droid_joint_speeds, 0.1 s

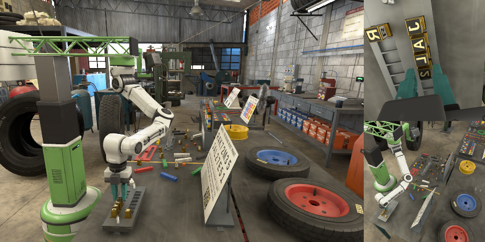R joints 33 64 85 76 -64 -88 -19, 457 -516 75, 0 0 -100, -100 -1 0, 26. Torso joints 503. Base. Camera 742 -1265 588, -5 97 -25, 100 5 1

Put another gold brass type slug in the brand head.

[0.04, -0.40, -0.51, 0.02, 0.51, -0.32, 0.22, 0.72, 0.025, 0.000, 0.000, 0.00]
